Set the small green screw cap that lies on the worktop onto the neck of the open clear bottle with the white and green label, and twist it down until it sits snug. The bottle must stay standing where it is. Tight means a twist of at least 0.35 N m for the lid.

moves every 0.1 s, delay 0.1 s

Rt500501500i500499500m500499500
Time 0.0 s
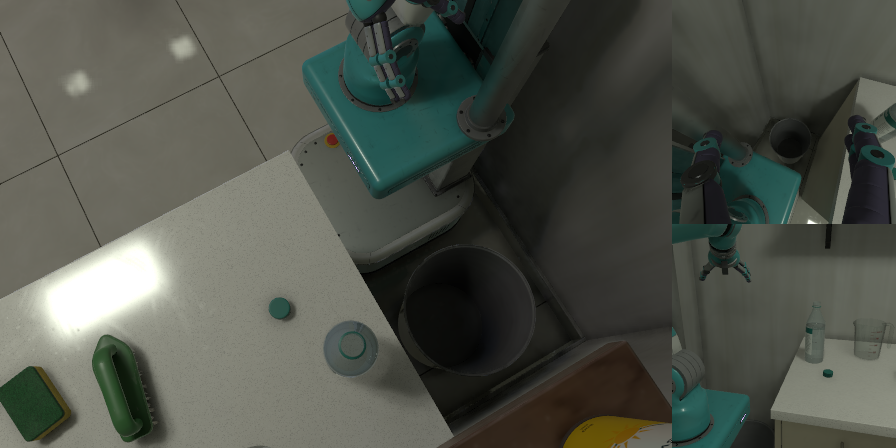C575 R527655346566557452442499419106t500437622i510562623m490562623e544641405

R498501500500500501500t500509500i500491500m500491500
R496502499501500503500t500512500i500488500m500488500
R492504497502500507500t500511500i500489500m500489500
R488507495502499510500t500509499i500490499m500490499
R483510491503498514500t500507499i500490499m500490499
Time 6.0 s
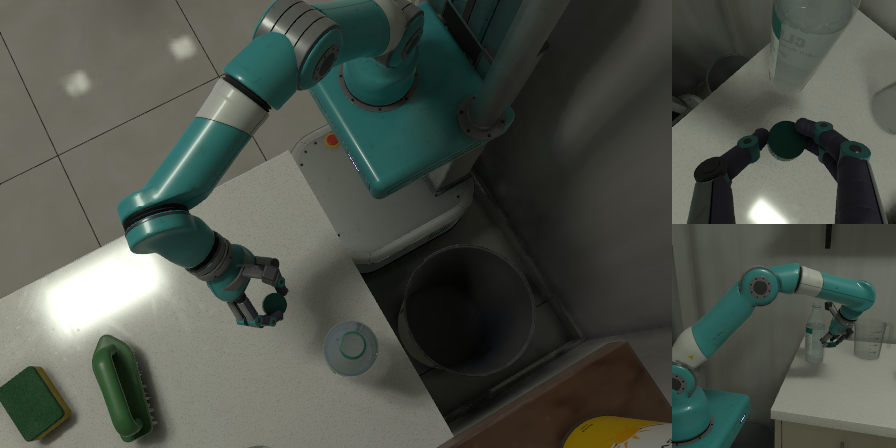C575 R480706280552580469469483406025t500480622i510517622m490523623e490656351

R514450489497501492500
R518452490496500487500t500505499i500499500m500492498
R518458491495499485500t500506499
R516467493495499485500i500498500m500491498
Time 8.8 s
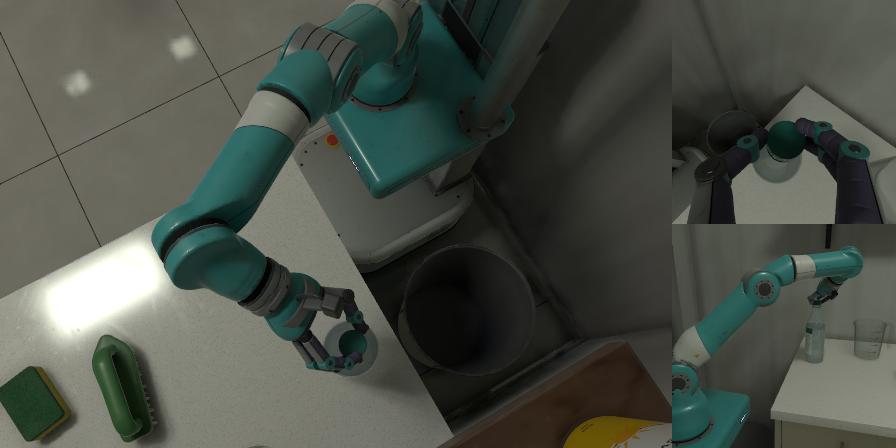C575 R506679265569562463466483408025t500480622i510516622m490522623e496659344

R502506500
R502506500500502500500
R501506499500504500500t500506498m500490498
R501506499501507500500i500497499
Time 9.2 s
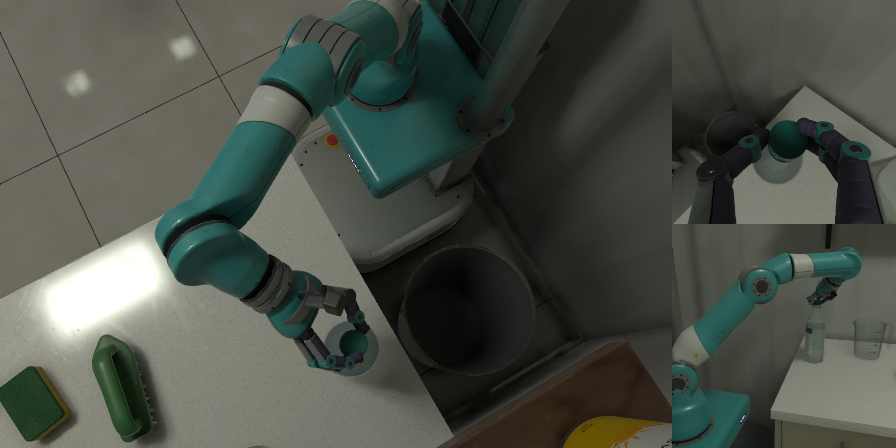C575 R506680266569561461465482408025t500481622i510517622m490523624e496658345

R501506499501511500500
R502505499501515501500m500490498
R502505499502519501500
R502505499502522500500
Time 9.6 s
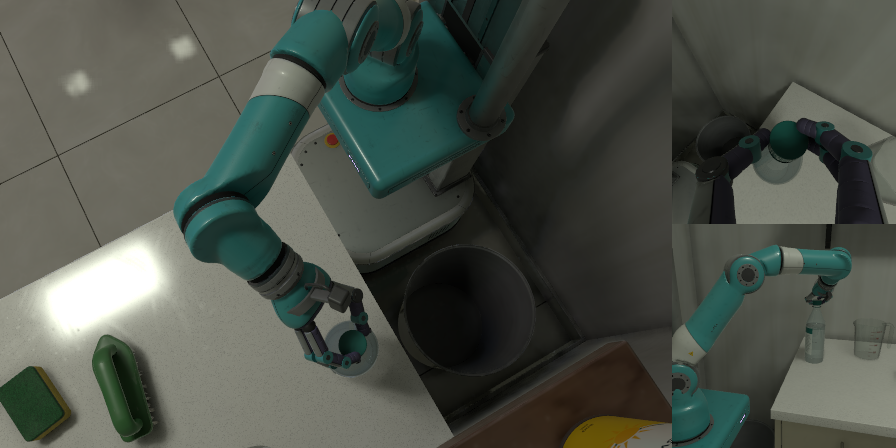C575 R506680266561561449448481416024t500482622i510517622m490523624e500651352

R502505499501524500500
R502505499501524500500
R502505499501524500500i500497500m500489497
R502506499502525500500
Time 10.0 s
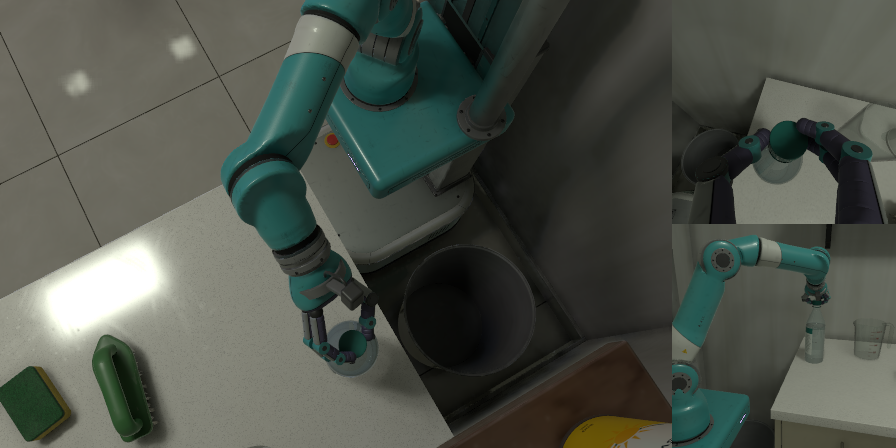C575 R506680265540561432423481439024t500482622i510517622m490523624e508643363

R502506499502525499500
R502506499501525499500
R502506499501525500500
R502506499502524500500
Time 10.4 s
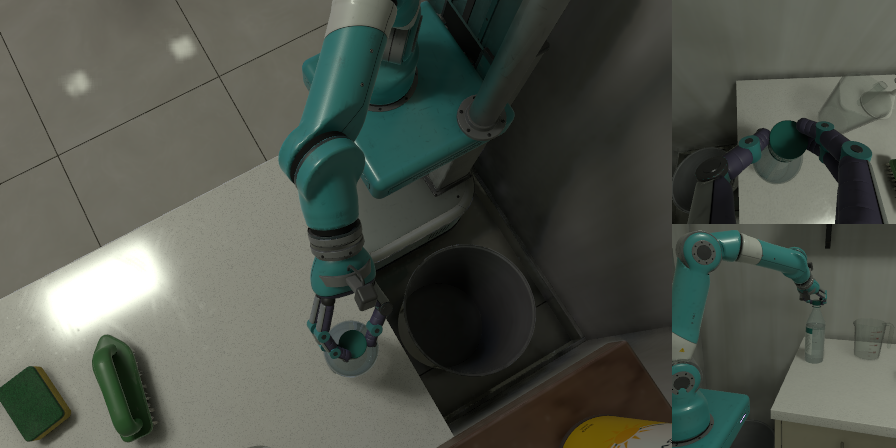C575 R507680265513561422406481470024t500482622i510517622m490523623e515639372

R502506498502524499500
R502506498501524499500
R502506498501524499500
R502506498501525499500
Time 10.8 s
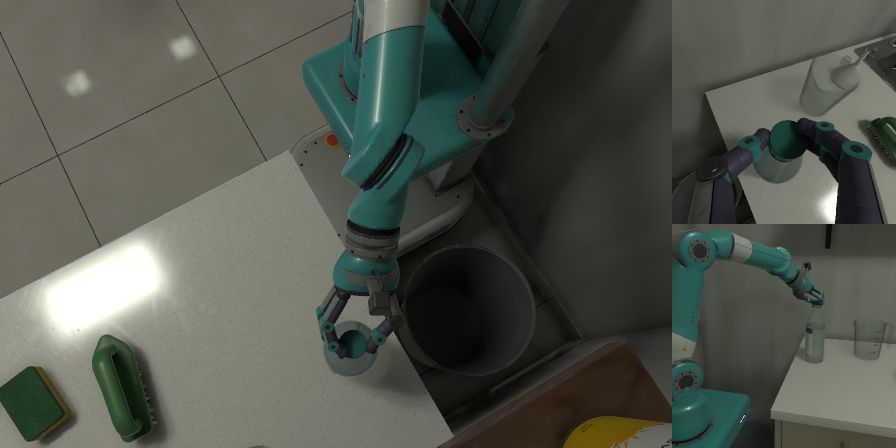C575 R507680265486561422402481503024t500482622i510517622m490523623e519638374

R501506497501525499500
R500506497500525499500
R500506498500525499500
R501505498500525500500
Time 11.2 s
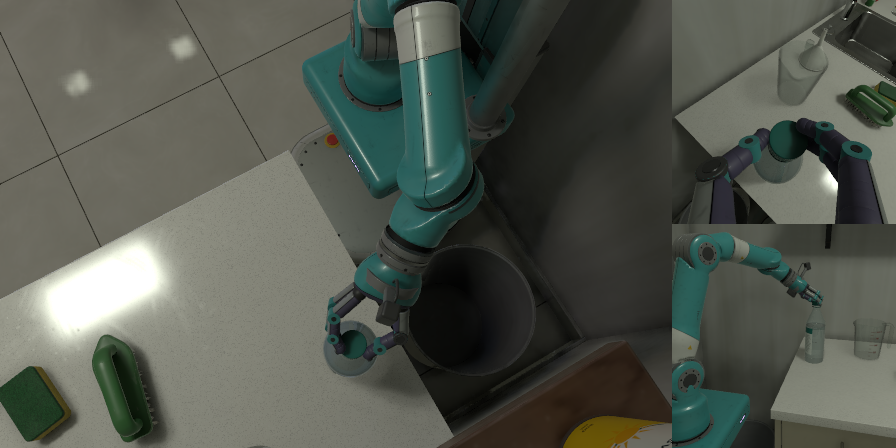C575 R507680264460561432409482537024t500481622i510517622m490523623e522640369

R500505498501525500500
R500505498501524499500
R500506498500522499500
R500506498500518499500
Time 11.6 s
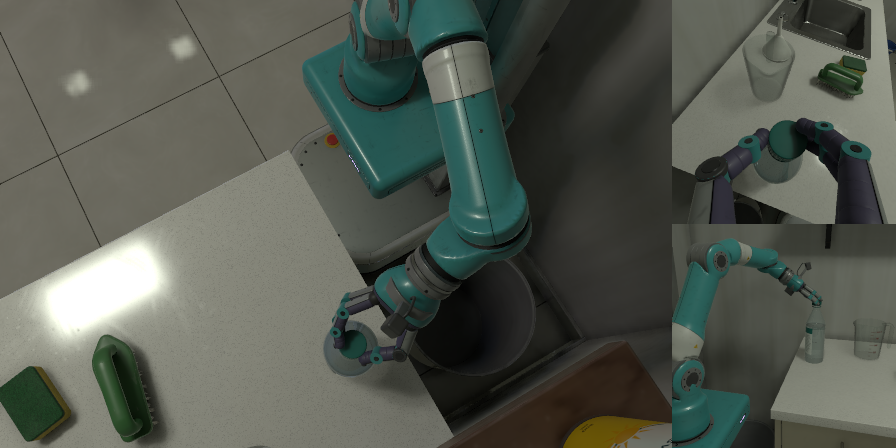C575 R506680264439561449427482566024t500481622i510517622m490523623e527644359

R500506498501514499500
R500506499501510499500
R500505499500507499500t500505499i500498500m500492498
R500503500t500502500i500499500m500497500
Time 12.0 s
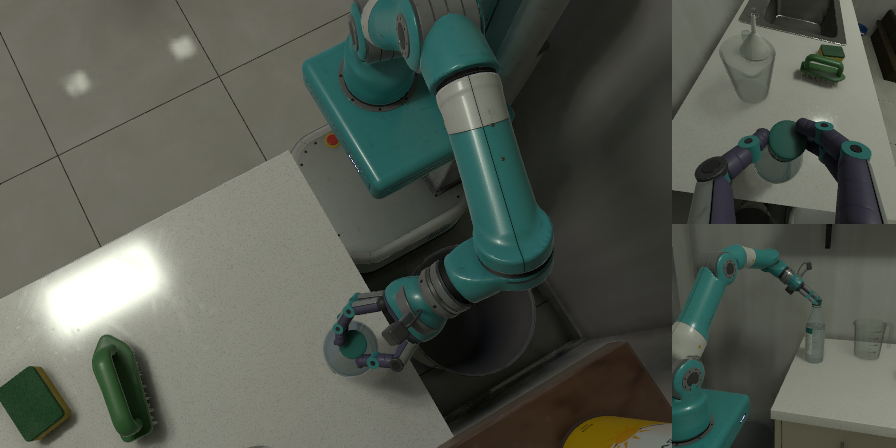C575 R506680264431561461440482578024t500481622i510517622m490523623e530649351

R500502501t500499500i500501500m500501500
R500500501t500498500i500502500m500502500
R500499500t500497500i500504500m500503500
R500499500t500496500i500505501m500504500
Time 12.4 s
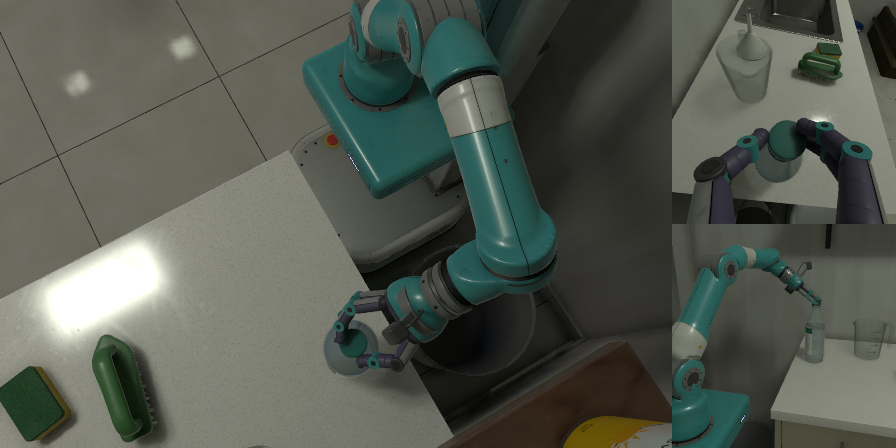C575 R506680264431562462441482579028t500479622i510517622m490525623e530650350

R500498500500500500500t500491500i500512501m500506500
R500498501500497500500i500509501m500503500
R500500501500493500500
R499500501500487500500i500503500
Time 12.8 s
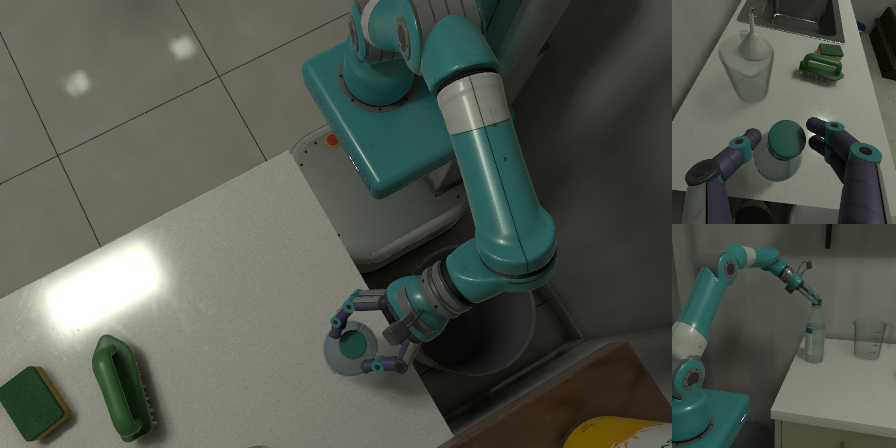C575 R507679264432562460439482577042t500471622i510527623m490529623e530649350

R499499501500481500500
R499499502500474500500
R499499503500469500500
R499500503500465499500
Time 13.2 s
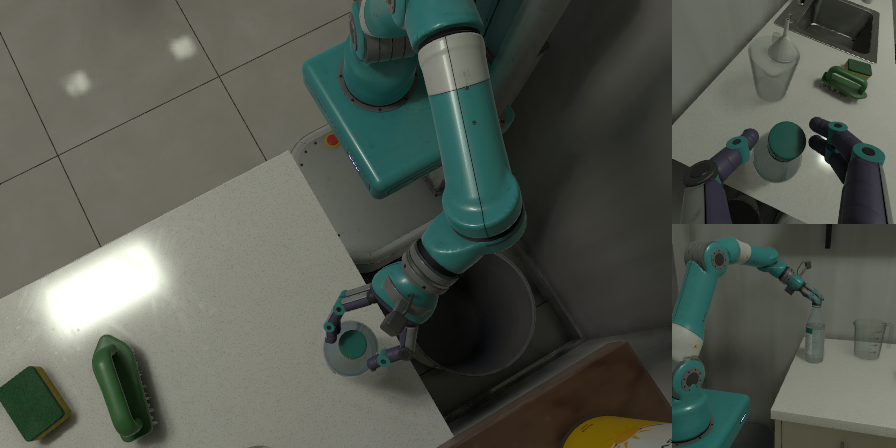C575 R507679264448562441418482554045t500470622i510529623m490529623e526643361

R499500503500464499500
R498499502499467499500
R498498501499471499500
R498499500499474499500
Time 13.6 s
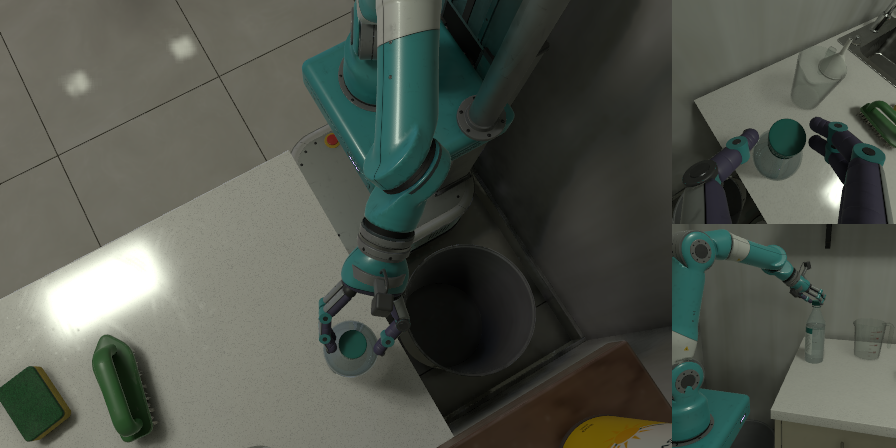C575 R506679265482562423402483508045t500470622i510529623m490529623e520638374

R498500500499474499500
R498500500500471499500
R499500499500467500500
R499499498499465500500
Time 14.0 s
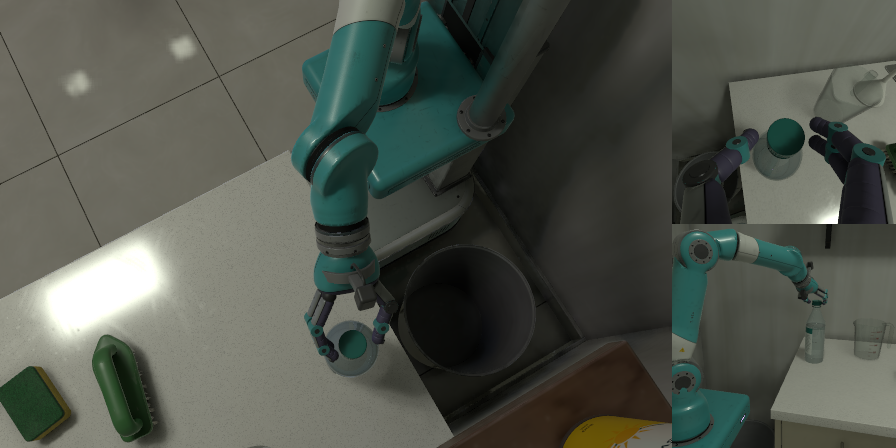C575 R506679266515562423406484469045t500470622i510529623m490529623e516639373

R498499499498463499500
R497500499499463499500
R497502499499465499500
R499502499500470499500
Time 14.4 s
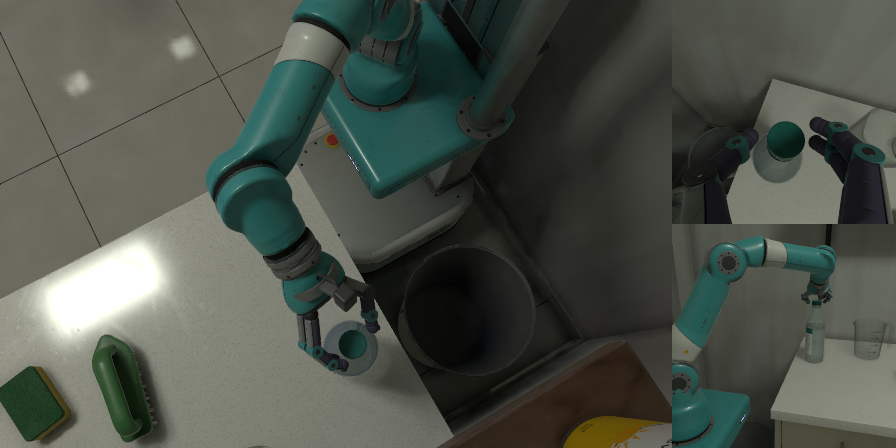C575 R506679265552561440434483426045t500470622i510529623m490529623e506644361

R500501500500475499500
R500501500500482499500
R500501499500489499500
R500500500500494500500
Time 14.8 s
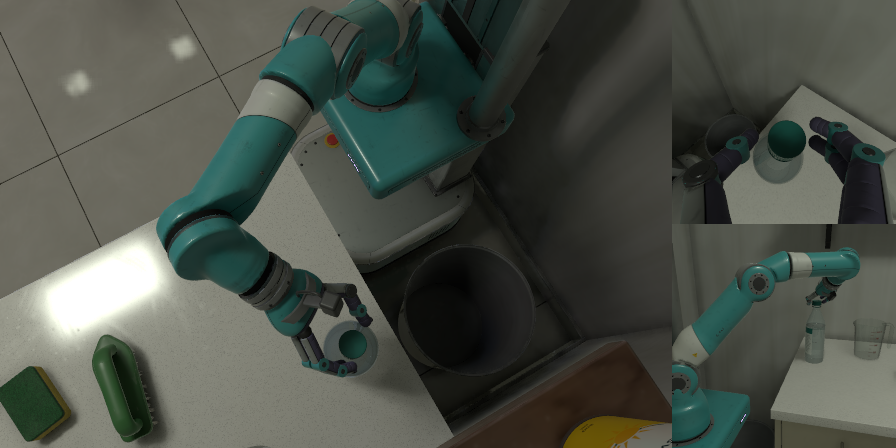C575 R506680265569560460461484409045t500470622i510529623m490529623e497656347

hold
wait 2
Rt500504500i500496500m500495500
Rt500512500i500488500m500488500
Rt500512500m500488500
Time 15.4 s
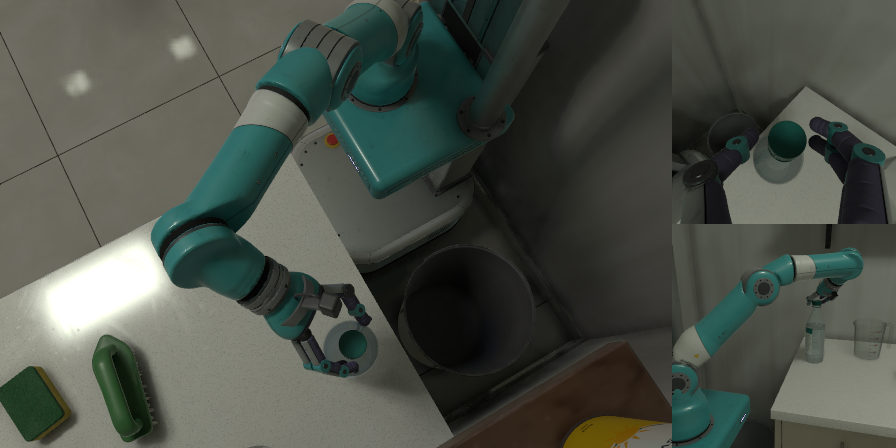C575 R506680266570560462464484408044t500470622i510529623m490528623e496659344

Rt500512500i500488500m500488500
Rt500500499i500501500m500499499
Rt500503498i500501499m500495497
Ri500502499m500494497
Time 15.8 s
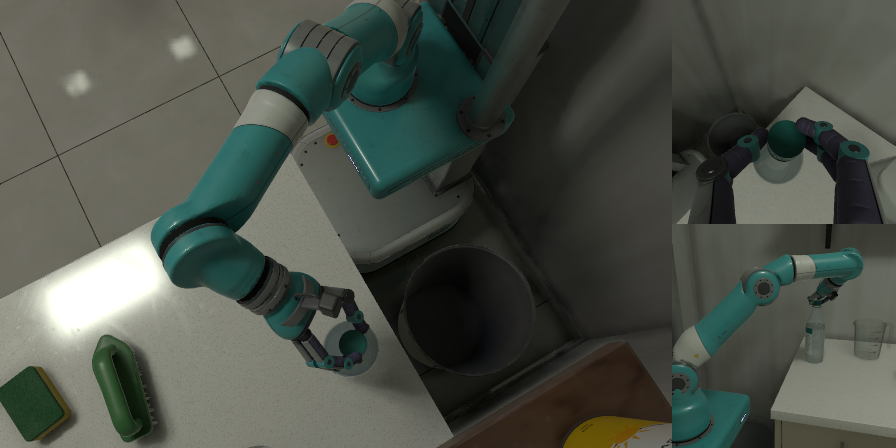C575 R506680266570560462464484408026t500479623i510517623m490522625e496659344

R501503500t500508498i500496499m500490498
R502506500500501500500m500491498
R501505501500502500500
R501504500501504500500t500505499m500490498
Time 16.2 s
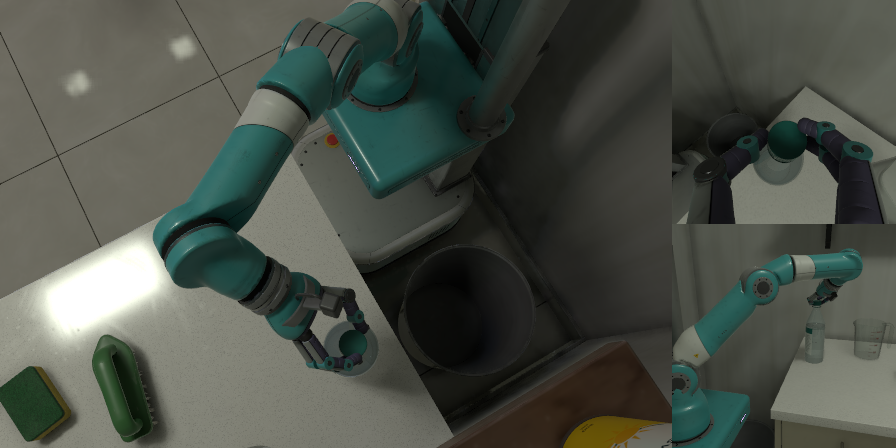C575 R506680266570560462464483408026t500481622i510519622m490523623e496658345

R501504500501508500500
R501504500501511500500m500490498
R502504501501515500500
R502504500501519500500
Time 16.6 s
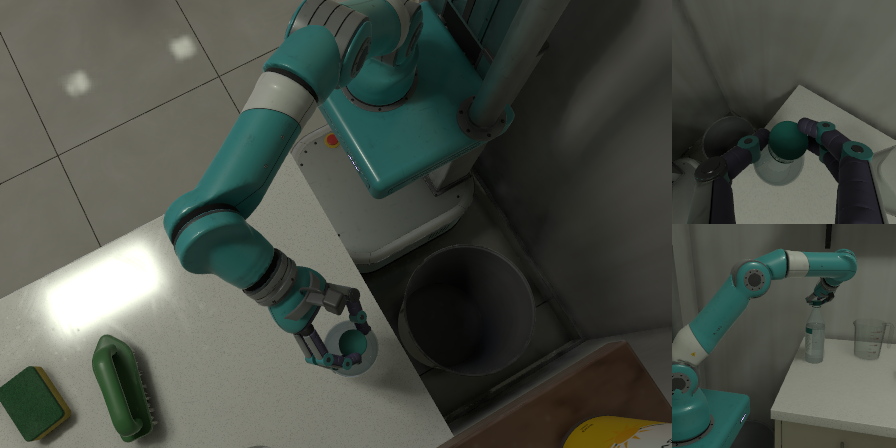C575 R506680266566560454455483413026t500481622i510518622m490523624e499653350

R502504501501523500500
R502504501501524500500
R502504500501525500500
R502504500502525500500
